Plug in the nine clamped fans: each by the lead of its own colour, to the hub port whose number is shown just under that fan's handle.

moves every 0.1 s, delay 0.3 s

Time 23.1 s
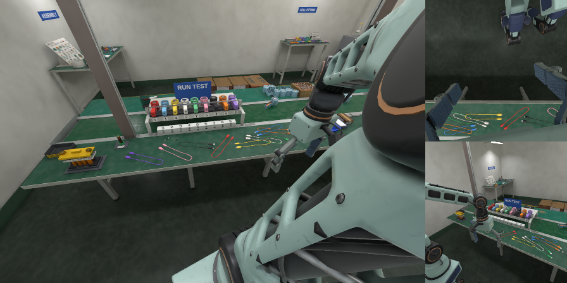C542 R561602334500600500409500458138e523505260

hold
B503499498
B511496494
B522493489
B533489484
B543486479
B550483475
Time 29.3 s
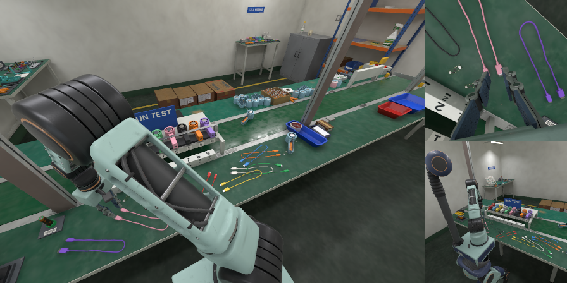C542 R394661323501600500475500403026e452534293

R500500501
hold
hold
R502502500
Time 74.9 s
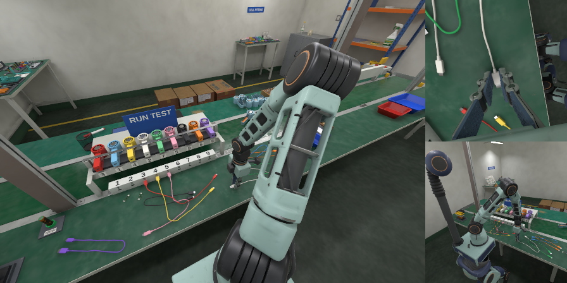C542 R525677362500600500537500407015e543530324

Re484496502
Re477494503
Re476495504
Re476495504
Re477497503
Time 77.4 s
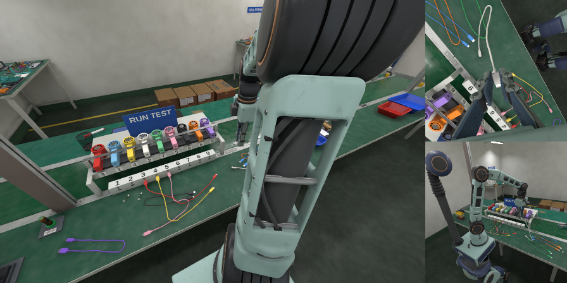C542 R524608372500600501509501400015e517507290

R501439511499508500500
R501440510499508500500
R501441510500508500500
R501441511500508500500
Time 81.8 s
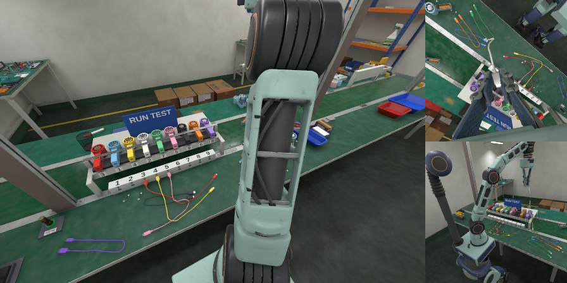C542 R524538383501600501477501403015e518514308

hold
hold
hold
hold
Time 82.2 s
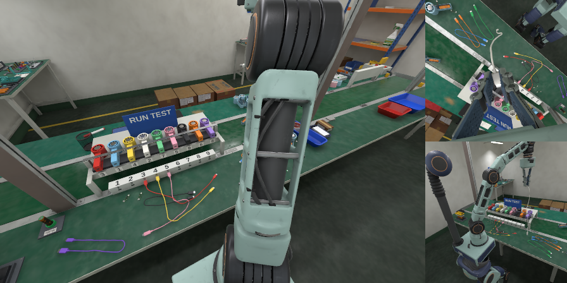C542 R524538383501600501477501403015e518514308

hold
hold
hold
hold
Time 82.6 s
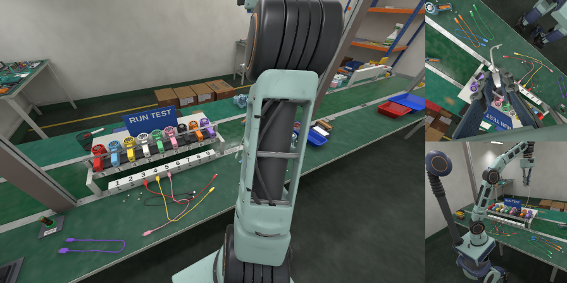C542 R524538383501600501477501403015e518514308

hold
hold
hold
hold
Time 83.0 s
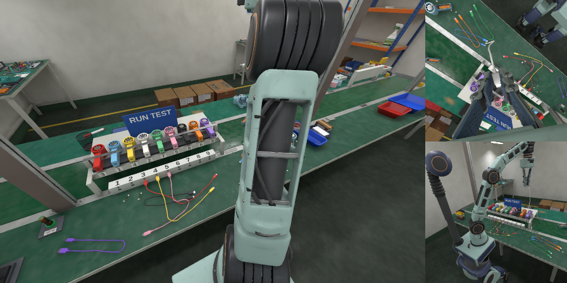C542 R524538383501600501477501403015e518514308

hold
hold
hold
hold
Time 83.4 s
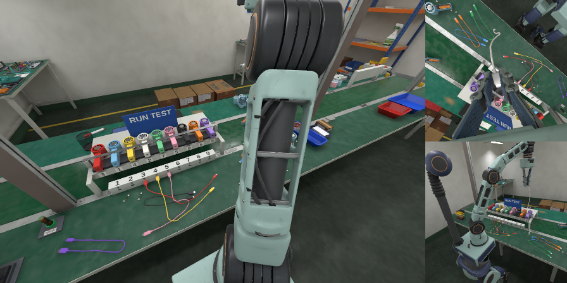C542 R524538383501600501477501403015e518514308

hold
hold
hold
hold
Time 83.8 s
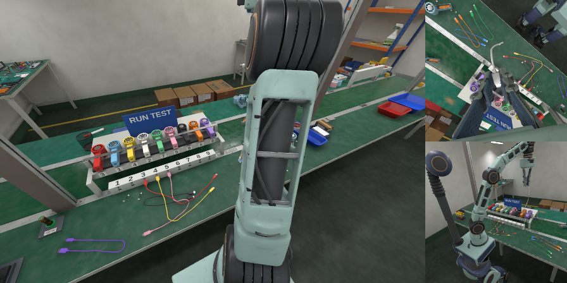C542 R524538383501600501477501403015e518514308

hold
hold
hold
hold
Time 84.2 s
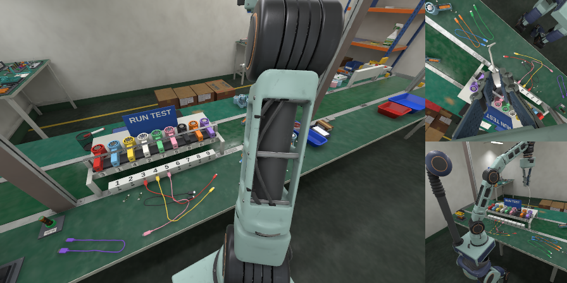C542 R524538383501600501477501403015e518514308

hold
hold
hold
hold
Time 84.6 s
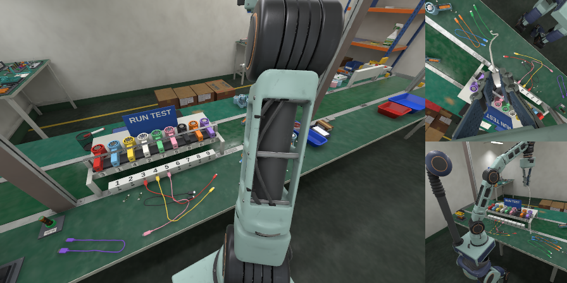C542 R524538383501600501477501403015e518514308

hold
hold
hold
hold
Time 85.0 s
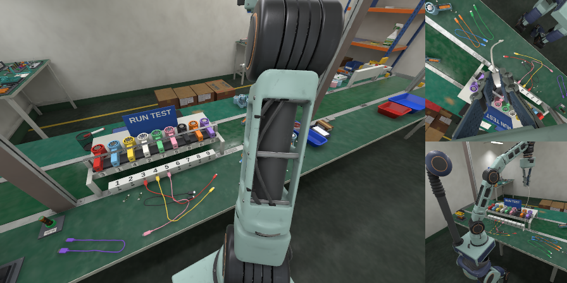C542 R524538383501600501477501403015e518514308

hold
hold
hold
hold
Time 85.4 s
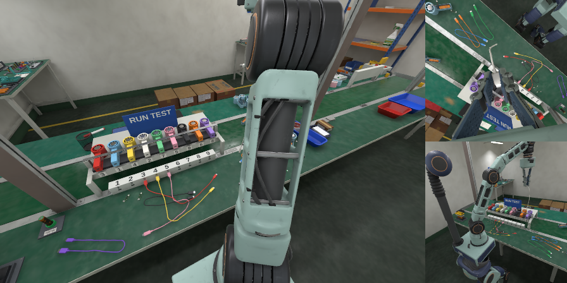C542 R524538383501600501477501403015e518514308

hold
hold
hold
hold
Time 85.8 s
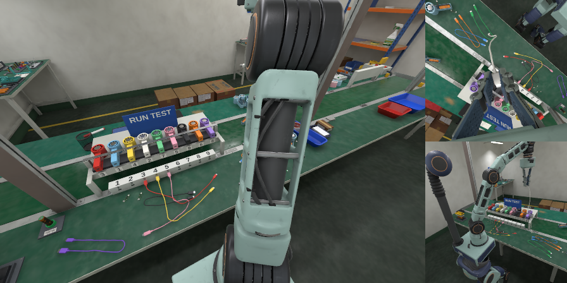C542 R524538383501600501477501403015e518514308

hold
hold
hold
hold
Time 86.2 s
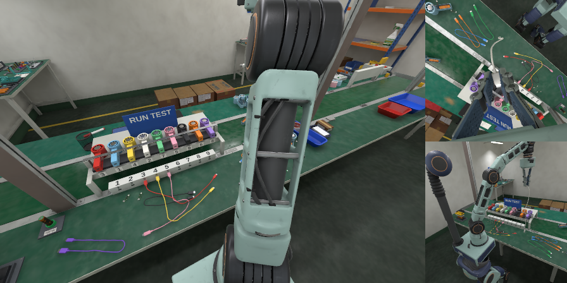C542 R524538383501600501477501403015e518514308

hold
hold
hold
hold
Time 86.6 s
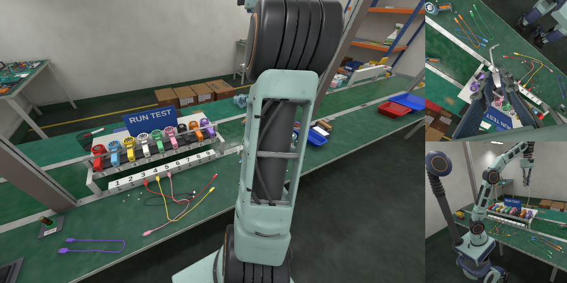C542 R524538383501600501477501403015e518514308

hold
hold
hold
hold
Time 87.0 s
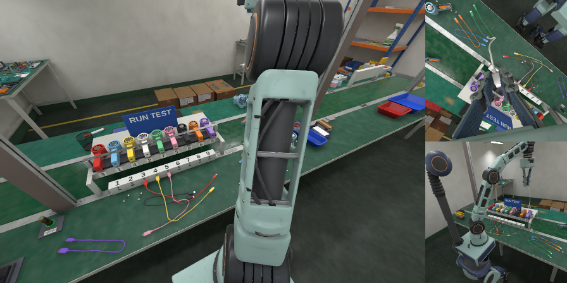C542 R524538383501600501477501403015e518514308

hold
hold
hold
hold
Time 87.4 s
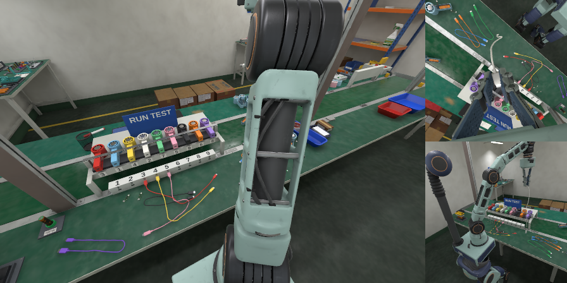C542 R524538383501600501477501403015e518514308

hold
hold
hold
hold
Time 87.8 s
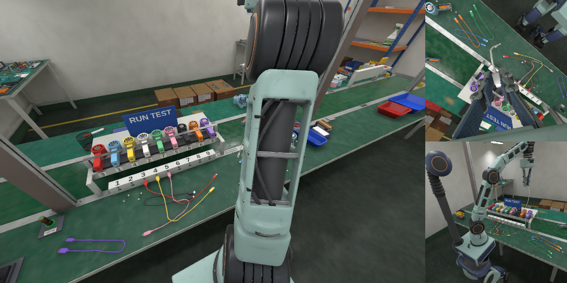C542 R524538383501600501477501403015e518514308

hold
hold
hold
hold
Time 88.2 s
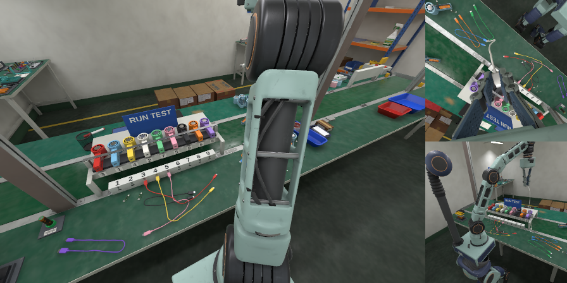C542 R524538383501600501477501403015e518514308

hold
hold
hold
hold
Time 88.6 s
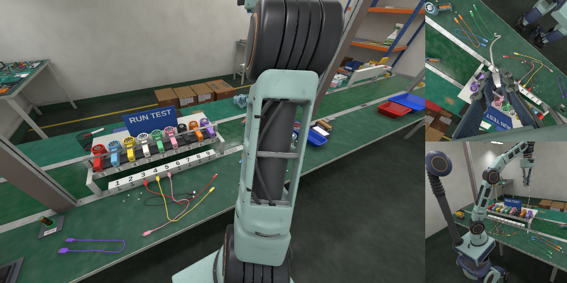C542 R524538383501600501477501403015e518514308

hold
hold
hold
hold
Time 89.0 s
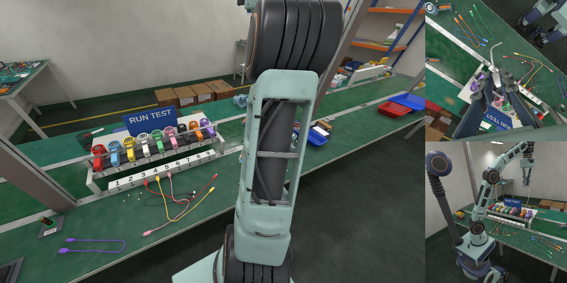C542 R524538383501600501477501403015e518514308

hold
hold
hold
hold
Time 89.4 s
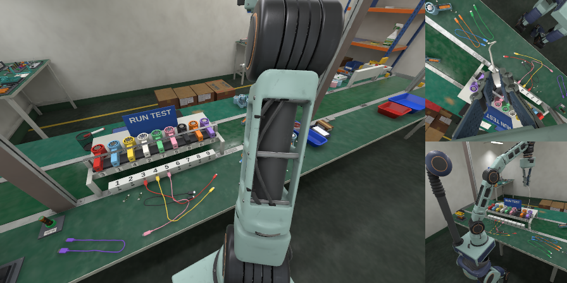C542 R524538383501600501477501403015e518514308

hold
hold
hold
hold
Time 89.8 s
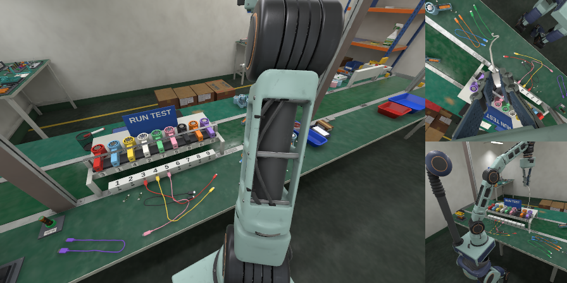C542 R524538383501600501477501403015e518514308

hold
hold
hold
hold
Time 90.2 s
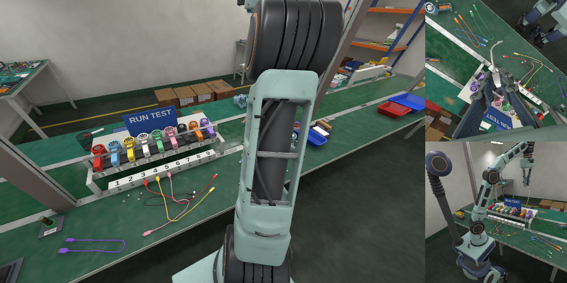C542 R524538383501600501477501403015e518514308

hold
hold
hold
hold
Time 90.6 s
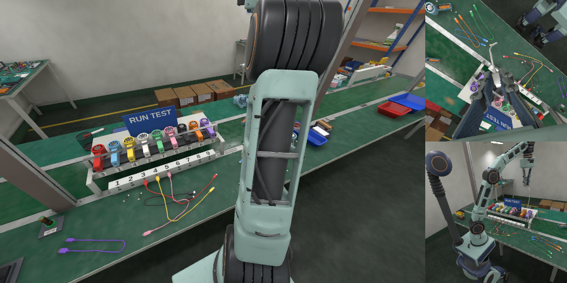C542 R524538383501600501477501403015e518514308

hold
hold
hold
R494502500500501500500
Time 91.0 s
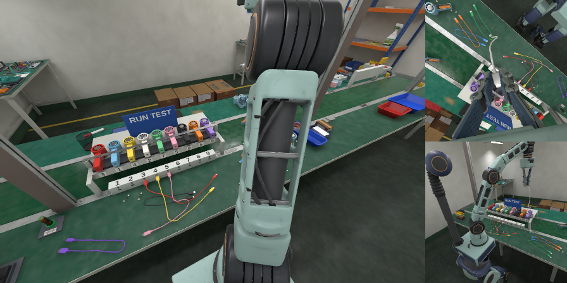C542 R524538383501600501477501403015e518514308

R487506500499502500500
R475512498499504500500
R465518497500505501500
R455522495501506501500
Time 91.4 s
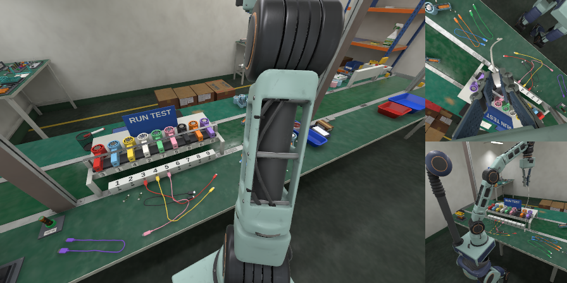C542 R523539383501600500476500403015e517514308

R450525495501508500500
R447528496500508500500
R448528496500508501500
R448527496500508502500
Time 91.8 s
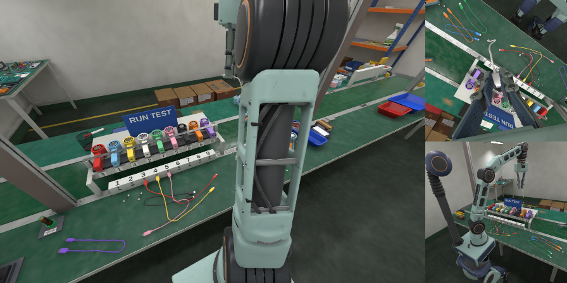C542 R507547382500600500468500405015e513511302

R448527494500508501500
R450530492500508501500
R455532488500508501500
R460534482501508501500
